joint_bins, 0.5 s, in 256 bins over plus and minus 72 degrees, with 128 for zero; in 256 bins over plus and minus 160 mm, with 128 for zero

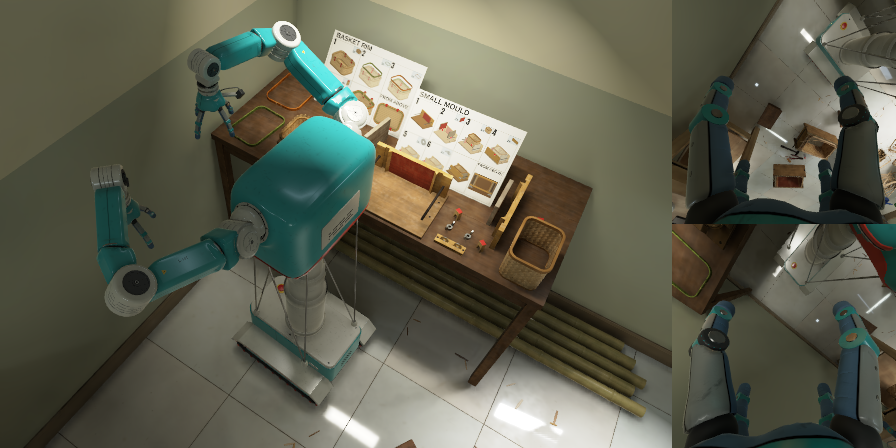R joints 120 30 -69 87 120 -98 -3, 353 16 367, 0 0 -100, 0 100 0, 126, tips 0 -72 123, 71 0 123, 0 71 123, -71 0 123. L joints -25 108 51 122 -62 100 -51, 283 420 295, 0 0 -100, 0 -100 0, 126, tips 0 73 123, 73 0 123, 0 -73 123, -73 0 123. Torso joints 419. Base. Camera -598 792 1461, 31 -51 -80, -81 -59 6

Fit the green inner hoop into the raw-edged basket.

114 140 121 142 118 137 138 186 128 139 128 112 128 128 128 112 128 144 128 128 128 126 129 129 128 129 129 255 128 128 128 128 128 128 128 128 128 128 128 128 128 127 128 128
